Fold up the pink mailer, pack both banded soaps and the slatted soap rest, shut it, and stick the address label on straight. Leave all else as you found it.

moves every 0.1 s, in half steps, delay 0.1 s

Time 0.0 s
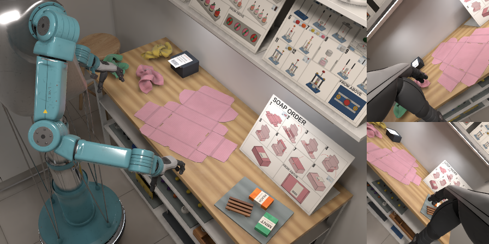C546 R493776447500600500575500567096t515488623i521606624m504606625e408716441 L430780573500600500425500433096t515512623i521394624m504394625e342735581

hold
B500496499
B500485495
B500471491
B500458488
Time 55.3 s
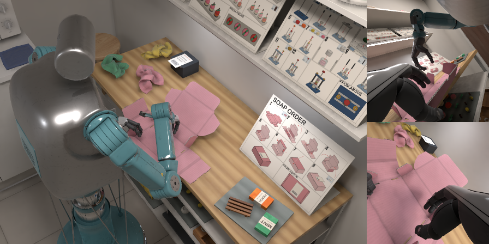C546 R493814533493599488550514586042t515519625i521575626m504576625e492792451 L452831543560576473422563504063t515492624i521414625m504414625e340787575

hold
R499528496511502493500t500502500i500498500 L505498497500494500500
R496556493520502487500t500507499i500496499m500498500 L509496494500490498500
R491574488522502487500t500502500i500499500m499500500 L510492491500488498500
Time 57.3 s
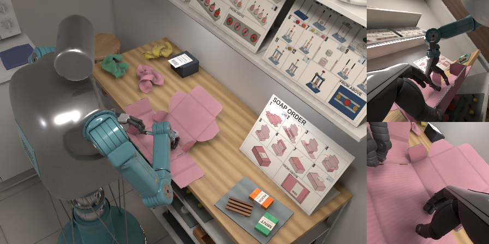C546 R494839533493599490550512586034t515521624i521570624m504571625e485795445 L456826545559577475421562504067t515495624i522413625m504412625e342788578

Ri500504501m500502501 L530484522503498514500t500502500i500498500m500498500
Ri500505501m500503501 L532484523505498513500t499507500i500494500m500494500
L532486523505498511500m500496500
Ri500506501 L520490516504498507500t498504500
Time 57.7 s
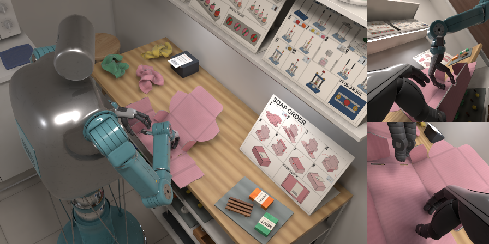C546 R494839534493599490550512586036t515521624i521571625m504572625e485796444 L463823550552583478416554504080t517503624i522407625m504407625e350788585

Ri500505502m499503501 Lt498500500
Ri500505502 Lt497498501
Ri500505502m499503502 Lt497497501
Rm500502501 L504502501500502502500t497499501i500498500m500497500
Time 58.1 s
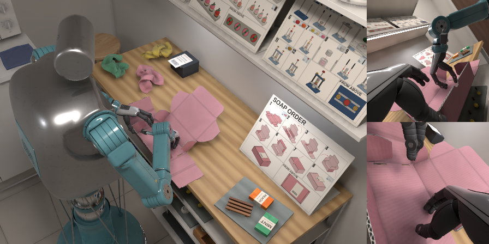C546 R494839533493599491550511586036t515521624i521571625m504573625e485796444 L463823550551584479415553504083t516504624i522406625m504406625e351788586

L512508505502502510500
Ri500506501 L517516510507500519500t497500500i500496500m500496500
R499518494494500501500 L519524510510496526500m500497500
L516528506511492528500t497501500i499496500m500496500
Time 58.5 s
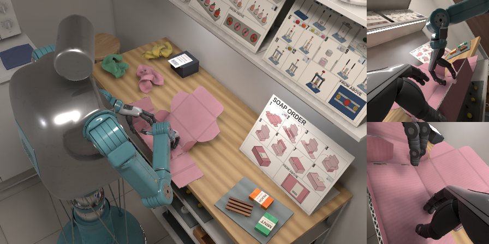C546 R494839533493599491550511586037t515521624i521571626m504573625e485796444 L465826552541590483409542505089t515506624i522402625m504403625e357789589

Ri501506501m501501501 L514530505509490529500t497501500i499497500m500496500
L511530504507488531500t498501500
Ri501507500 L509526504507486531500t499501499i500497500m500497500
L507522504507486529500t500501499i500497500m500497500
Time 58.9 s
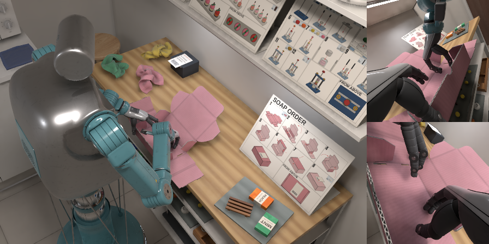C546 R494839533494599490550512586036t515521624i522571626m504573626e485796444 L467832553521597491402521498096t513510624i521398625m504399625e366793586

L505522505507486529500t500502499i500497499m500497500e544516487
Ri500507501m500501501 L503522503507484529500t500501500i500499500e546514485
L503520505506484527500t500502499i500498499m500497500
L503522503505486528500
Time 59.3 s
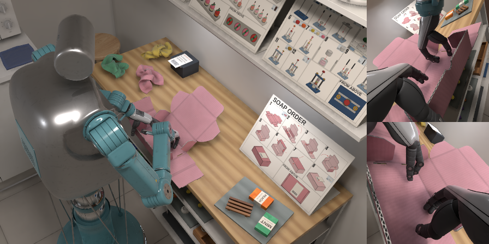C546 R494839533494599490550512586037t515521624i522572625m504573625e485795445 L466836554501600497401501487096t514513622i521397625m504396625e375796583

Ri499507501 L500526500503492522500t501500500
Rm500500501 L500528498501498514500t501499500
L498522499499500506500t502497501i500499500
Rm500500501 Lt502495501
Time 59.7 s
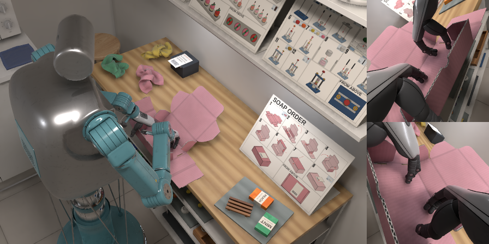C546 R494839533494599490550512586037t515521624i521573625m504573625e485795445 L466839554492600499402492484096t515514622i521394624m504394625e380797581

Lt501494502
Ri500507502 Lt501494502
Lt501494502m501499501
Lt500495501
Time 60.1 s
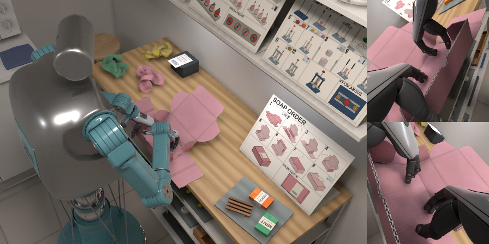C546 R494839533494599490550511586037t515521624i521572626m504573626e485795444 L466839554493600499402493484096t516509623i521394624m504394624e379797581

Lt500497500
R498492492497506505500t500499500i500508501m500501500 Lm501499502
R500450490502512510500t500501500m500499500
R504420493510516516500t500497500i500504499m500502499
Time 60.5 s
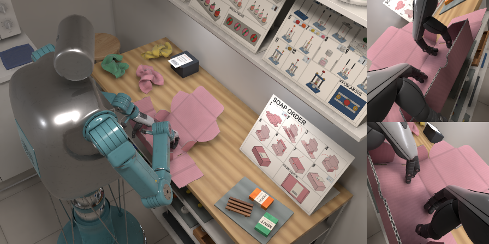C546 R493834532490599492553512584041t515521624i521579627m504573626e485795444 L466839554493600499402493483096t516507623i521394624m504395625e379798581

R506418490516516523500t501500500i500495498m500500499
R510438489521514526500t500496500i500497498m500504499
R516460488522514525500t500498500i500497499m500502500 Lt499499501
R518478488522514525500t500496500i500502500m500503500 Lm502497501
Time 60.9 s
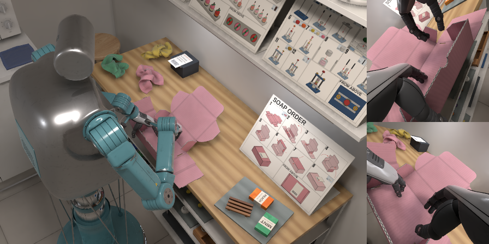C546 R494820531473596508560511579043t515518624i521576625m504576625e486794438 L466839554494600499402494483096t516508623i521394624m504395626e379797581

R520488487524514525500t500499500i500501500
R522492487524516525500t500497500i500502500m500503500 Lm502497500
R522496487524516525500t500499500i500500501m500501500
R522500489524514523500t500497500i500502500m500502500
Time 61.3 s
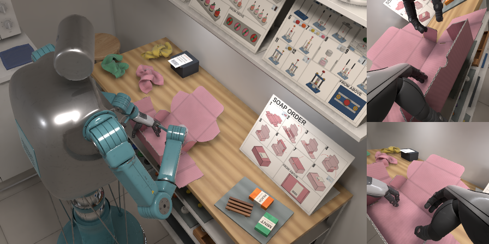C546 R498818528458586528567509574047t515516624i521578625m504578625e483793429 L466839554494600499402494483096t516508624i521394624m504394625e379797581

R522502487524514523500t500499500i500501500m500501500 Lt499499500m501497500
R520502487526516523500t500497500i500503500m500502500
R520504487526516523500t500499500i500501500m500501500 L498518499t499500499
R522506487526516523500t500497500i500502500m500502500
